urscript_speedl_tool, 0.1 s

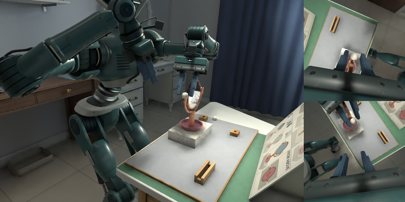R -5 151 641, 36 91 23, 54 0 -84, 36. L 119 217 701, -20 91 -36, -88 0 48, 33. Base. Camera 429, 0 34 94, 100 -1 0

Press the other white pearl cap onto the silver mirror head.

speedl(in_tool([0.000, 0.000, 0.000, 0.00, 0.00, 0.00]), a=5) # right
rq_move(171) # right
speedl(in_tool([-0.003, 0.003, -0.088, 0.00, 0.00, 0.00]), a=5) # left
rq_move(179) # left
set_base([0.000, 0.000, 0.00])
